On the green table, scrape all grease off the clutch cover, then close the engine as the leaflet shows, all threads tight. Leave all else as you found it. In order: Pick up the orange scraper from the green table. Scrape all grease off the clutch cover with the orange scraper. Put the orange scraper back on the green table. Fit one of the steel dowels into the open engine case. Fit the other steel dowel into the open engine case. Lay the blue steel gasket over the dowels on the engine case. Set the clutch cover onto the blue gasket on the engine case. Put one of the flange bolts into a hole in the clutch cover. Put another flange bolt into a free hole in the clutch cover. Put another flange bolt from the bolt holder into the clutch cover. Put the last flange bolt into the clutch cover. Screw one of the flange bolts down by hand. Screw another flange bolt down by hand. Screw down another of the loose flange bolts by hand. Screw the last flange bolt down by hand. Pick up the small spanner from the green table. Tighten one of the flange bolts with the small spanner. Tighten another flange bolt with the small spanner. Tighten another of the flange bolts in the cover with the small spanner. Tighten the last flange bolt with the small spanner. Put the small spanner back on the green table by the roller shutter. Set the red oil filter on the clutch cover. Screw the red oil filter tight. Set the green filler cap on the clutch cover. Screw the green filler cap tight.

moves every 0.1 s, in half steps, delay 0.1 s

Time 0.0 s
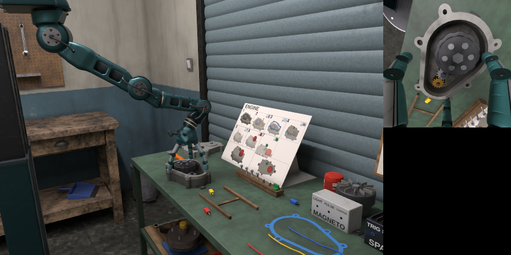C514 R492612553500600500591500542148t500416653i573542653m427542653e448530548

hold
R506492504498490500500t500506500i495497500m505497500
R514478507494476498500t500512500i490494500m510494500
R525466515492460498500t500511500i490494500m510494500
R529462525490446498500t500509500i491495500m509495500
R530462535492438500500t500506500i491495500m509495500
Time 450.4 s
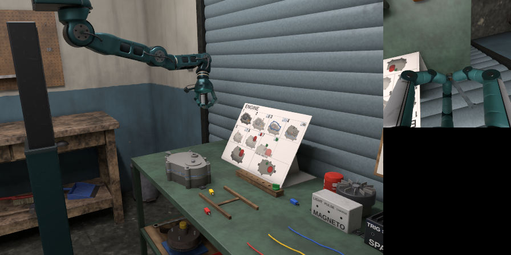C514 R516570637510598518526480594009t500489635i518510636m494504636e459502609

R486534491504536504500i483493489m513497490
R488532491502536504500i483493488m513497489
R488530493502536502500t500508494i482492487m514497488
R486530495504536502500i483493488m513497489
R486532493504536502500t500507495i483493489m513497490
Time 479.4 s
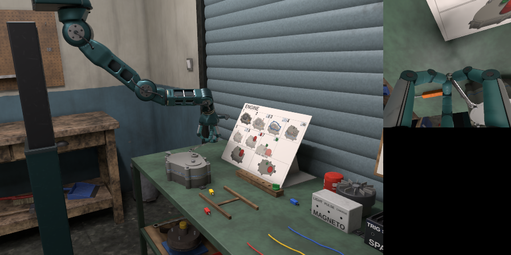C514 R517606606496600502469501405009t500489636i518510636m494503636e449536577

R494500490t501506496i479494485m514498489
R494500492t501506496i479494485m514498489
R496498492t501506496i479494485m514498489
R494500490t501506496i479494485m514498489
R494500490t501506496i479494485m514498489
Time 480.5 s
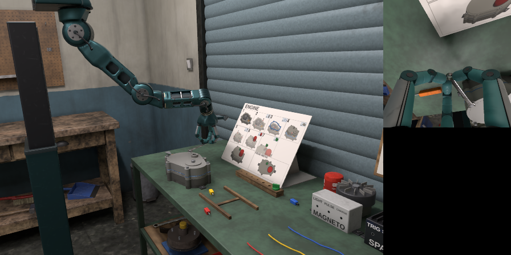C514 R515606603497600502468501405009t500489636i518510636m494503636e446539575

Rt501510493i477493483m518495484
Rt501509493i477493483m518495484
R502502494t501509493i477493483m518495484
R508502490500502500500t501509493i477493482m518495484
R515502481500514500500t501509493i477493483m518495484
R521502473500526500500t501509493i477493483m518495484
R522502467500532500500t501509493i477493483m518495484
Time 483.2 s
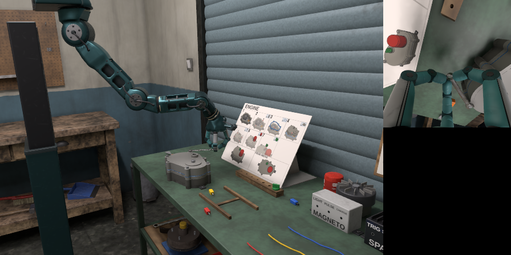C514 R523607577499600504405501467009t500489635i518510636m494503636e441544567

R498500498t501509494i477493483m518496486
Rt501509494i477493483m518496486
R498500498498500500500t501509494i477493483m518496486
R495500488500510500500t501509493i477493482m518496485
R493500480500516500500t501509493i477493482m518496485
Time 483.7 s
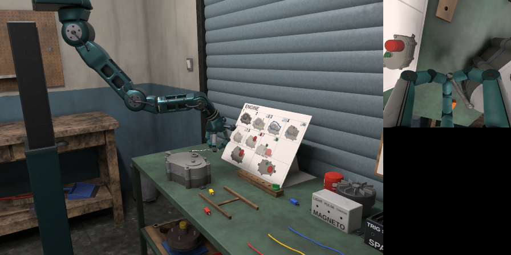C514 R523607576500600504404501471009t500489636i518510636m494503636e440544567

R495500486500512500500t501509493i477493482m518496485
Rt501509494i477493483m518496486
Rt501509494i477493483m518496486
Rt501509493i477493482m517497485
R498498502500496500500t501509493i477493482m517497485
R498496508500494500500t501509493i477493482m517497485
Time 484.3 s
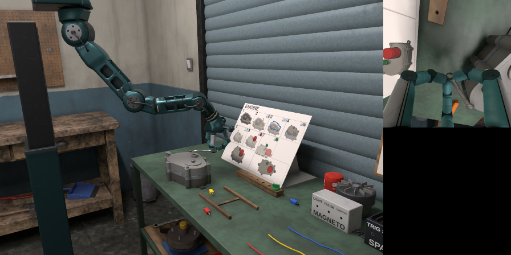C514 R522607573500600504402501479009t500489636i518510636m494503636e439545567

R501494512498492502500t501509494i477493483m517497486
R506496510t501509494i477493483m517497486
R512498505t501509493i477493482m518497485
R520496503t501509493i476492481m518497485
R522496501t501509494i476493482m518497486
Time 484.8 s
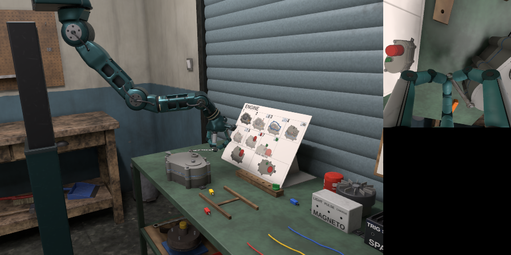C514 R524606575499600503403500475009t500489636i518510636m494503636e442543567

R518494499t501509494i477493483m518497486
R514494505502496500500t501509494i477493483m518497486
R509496528502480500500t501509493i476493482m518497485
R506496548500462498500t501509493i476492481m518497485
R499498556500454498500t501509493i476493482m518497485
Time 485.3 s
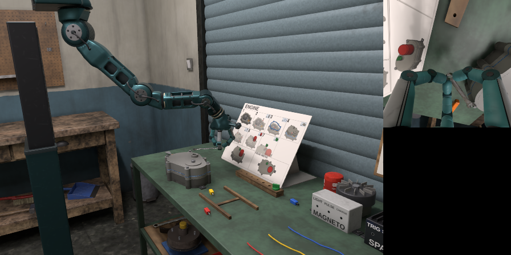C514 R528605579499600504406500465009t500489636i518510636m494503636e447539568

R495500558500454500500t501509493i477493482m518497485
R491500557500456502500t501509493i477493482m518497485
R487498555500454500500t501509493i477493482m518497485
R480500551502454500500t501509493i476493482m518497485
R474500551502454500500t501509493i476493482m518497485
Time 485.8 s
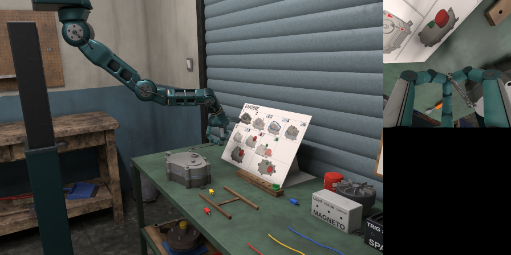C514 R526605594497600503430500429009t500489636i518510636m494503636e450535572

R472498549500456500500t501509493i477493482m518497485
R468500548500454502500t501509493i477493482m518497485
R464500544500454502500t501509493i477493482m518497485
R464500538502460502500t501509493i476493482m518497485
R477500519502476500500t501509493i476493482m518497485
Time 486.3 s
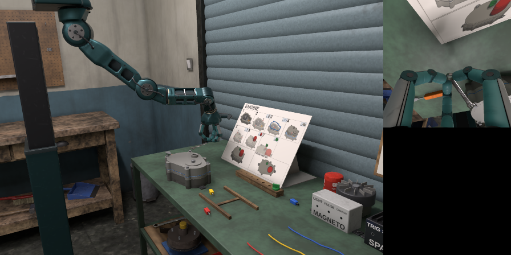C514 R518605607496600501465500406009t500489636i518510636m494503636e450534577

Rt501509493i477493482m518497485
R500498500500500502500t501509493i477493482m518497485
Rt501509493i477493482m518497485
R500500500t501509493i476493482m518497485
Rt501509493i476493482m518497485
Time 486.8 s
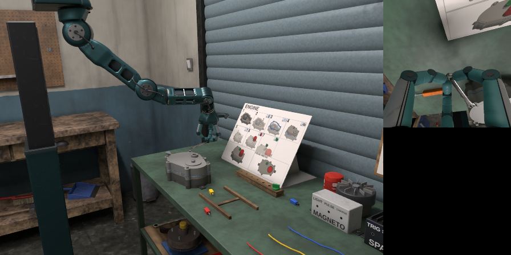C514 R516605608496600502472500404009t500489636i518510636m494503636e450535578

Rt501509493i477493482m518497485
Rt501509493i477493482m518497485
Rt501509493i477493482m518497485
R504502496500502500500t501509493i476493482m518497485
R506504492498504500500t501509493i476493482m518497485
R504504490498504500500t501509493i477493482m518497485
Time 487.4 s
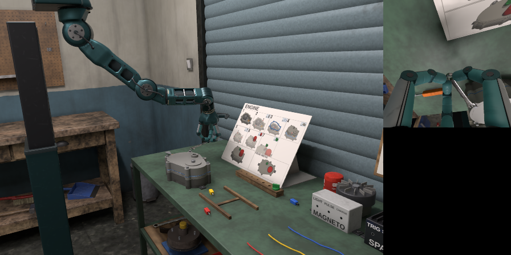C514 R516605608496600502470500404009t500489636i518510636m494503636e450535578

R500502492t501509493i477493482m518497485
R496500492t501509493i477493482m518497485
R494500490t501509493i476493482m518497485
R494500490t501509493i476493482m518497485
R494500490t501509493i477493482m518497485
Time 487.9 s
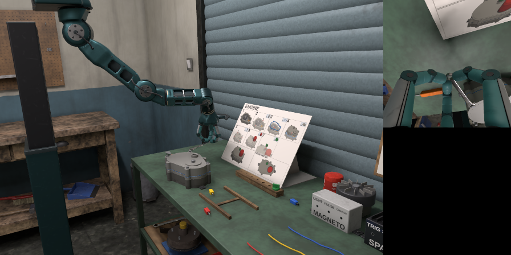C514 R516606605496600501469500405009t500489636i518510636m494503636e449536577

R496500490t501509493i477493482m518497485
R496500490t501509493i477493482m518497485
R494500492500500500500t501509493i476493482m518497485
R496500494t501509493i476493482m518497485
R498500496t501509493i477493482m518497485
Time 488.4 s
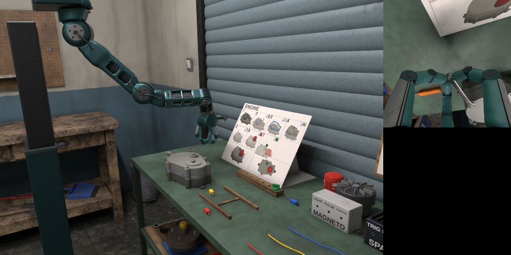C514 R514606603496600501469500405009t500489636i518510636m494503636e447538575

Rt501509494i477493483m518497486
Rt501509493i477493482m518497485
Rt501509493i476493482m518497485
Rt501509493i476493482m518497485
R500500496t501509493i477493482m518497485
R504500494t501509494i477493483m518497486
R510502490500504500500t501509494i477493483m518497486
R515502481500516500500t501509493i476493482m518497485
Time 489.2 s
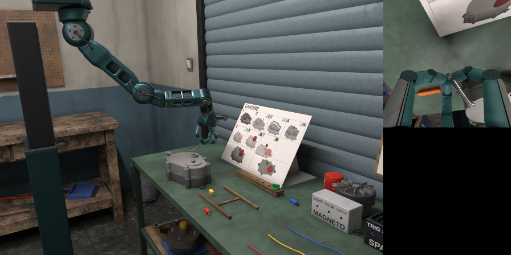C514 R515606603496600501469500405009t500489636i518510636m494503636e447538575

R521502473500526500500t501509493i477493482m518497485
R522502467500530500500t501509494i477493483m518497486
R520502467500532498500t501509494i477493483m518497486
R516500467500534498500t501509494i477493483m518497486
R514500465500532500500t501509493i477493483m518497486
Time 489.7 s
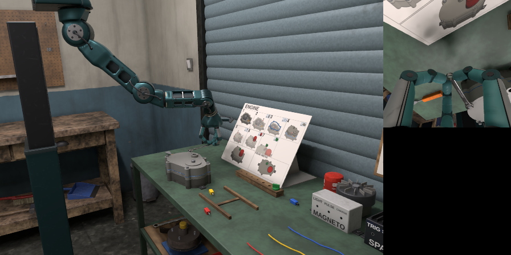C514 R520607596496600503447500415009t500489636i518510636m494503636e448538573

R512500465498532500500t501509493i476493482m518497486
R510500467498528500500t501509493i477493482m518497486
R505500480500516498500t501509493i477493483m518497486
R502500492500506498500t501509493i477493483m518497486
Rt501509493i477493483m518497486
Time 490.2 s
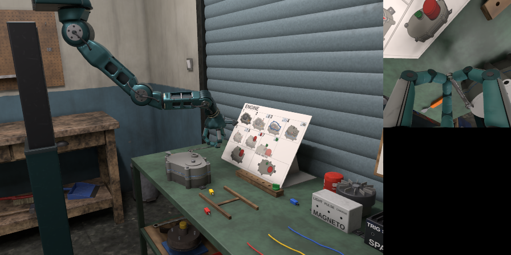C514 R523606589498600504426501432009t500489636i518510636m494503636e446540570

Rt501509493i476493482m518497486
R500500496500500500500t501509493i476493482m518497486
R501500482500514500500t501509493i477493482m518497486
R504500466500528500500t501509493i477493482m517497486
R502500460500536500500t501509493i477493482m517497486
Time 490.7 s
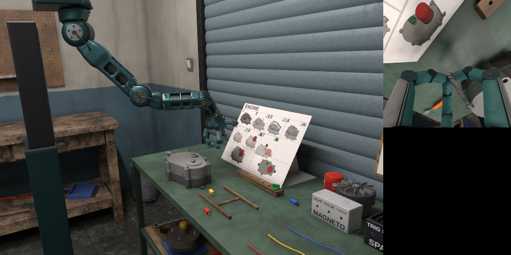C514 R523606586498600504421500439009t500489636i518510636m494503636e445540570

R500500460500536500500t501509493i477493482m517497486
R498500460498536500500t501509493i476493482m517497486
R496500464498532500500t501509493i476493482m517497486
R495500478500518500500t501509493i476493482m517497486
R498500492500506500500t501509493i477493482m517497486
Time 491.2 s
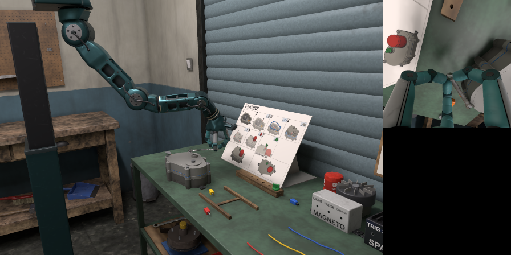C514 R523606576499600504405500468009t500489636i518510636m494503636e441544567

R498500498t501509493i477493482m517497486
Rt501509493i476493482m517497486
R498498496498500500500t501509493i476493482m517497486
R495500488500510500500t501509493i476493482m517497486
R493500480500516500500t501509493i477493482m517497486
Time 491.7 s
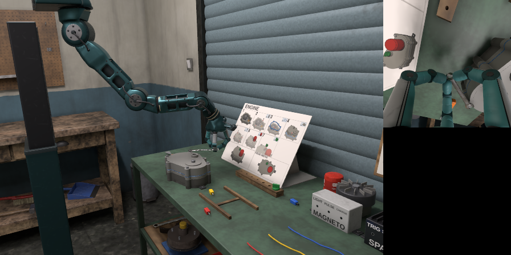C514 R523606576499600504405500470009t500489636i518510636m494503636e441544567

R495500484500512500500t501509493i476493482m517497486
Rt501509493i476493482m517497486
Rt501509493i476493482m517497486
R498500500t501509493i477493482m517497486
R498500502t501509493i477493482m517497486
R498498508498494500500t501509493i476493482m517497486
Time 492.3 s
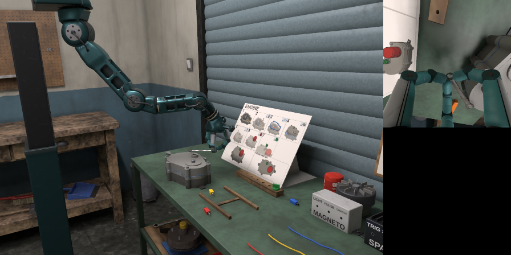C514 R523606573499600504402500478009t500489636i518510636m494503636e440545567

R501496514500492500500t501509493i476493482m517497486
R507496512500494500500t501509493i476493482m517497486
R512498505t501509493i476493482m517497486
R520496501t501509493i476493482m517497486
R522496501t501509493i476493482m517497486
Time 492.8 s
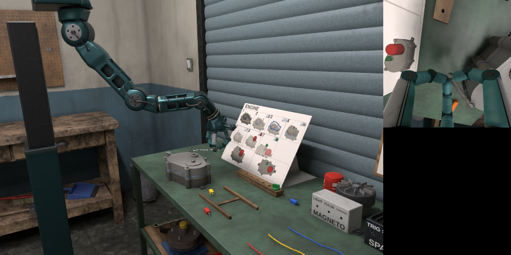C514 R524606575499600504403500475009t500489636i518510636m494503636e442543567

R518496501t501509493i476493482m517497486
R514494505500494500500t501507495i478495485m515497489
R509496526500478500500t501507495i478495485m515497489
R504496548500464500500t501507494i478494483m515497488
R499500558500456500500t501507495i477494483m515497488
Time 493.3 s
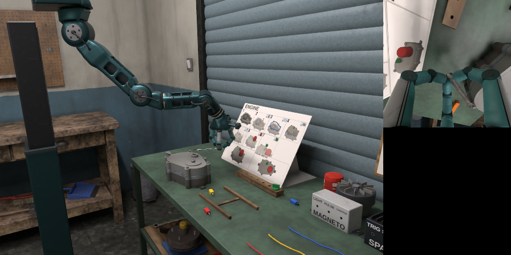C514 R528605577499600504405500468009t500489636i518510636m494503636e447539568

R497500558500454500500t501507494i477494483m515497488
R491500555500454500500t501508494i477494484m516497487
R487498555502454500500t501507494i479495485m515497488
R479500553502454500500t501506495i480496487m514497489
R474498551502454500500t501506496i480496487m513498490
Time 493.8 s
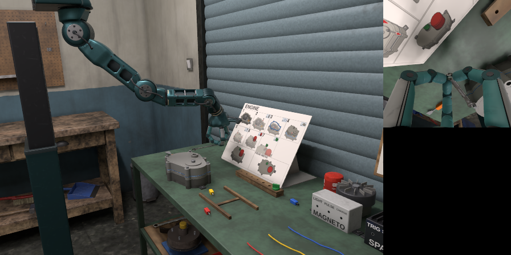C514 R527605593498600502427500432009t500489636i518510636m494504637e451535573

R470500550500454502500t501506496i479495486m513498490
R468500548500456502500t501506496i479495486m513498490
R466500544500456500500t501506496i479495486m513498490
R466500536500460500500t501506495i478494485m514497489
R477498521500476502500t501506496i479495486m513498490
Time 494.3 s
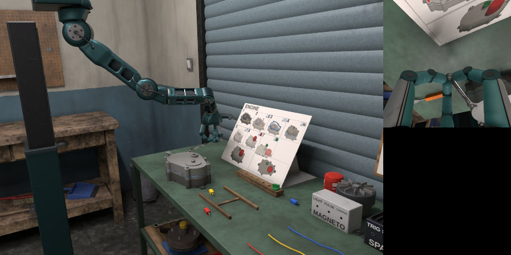C514 R519605606497600501462500408009t500489636i518510636m494504637e450535577

Rt501506496i479495486m513498490
Rt501506496i479495486m513498490
Rt501506496i479495486m513498490
Rt501506496i479495486m513498490
Rt501506496i479495486m513498490
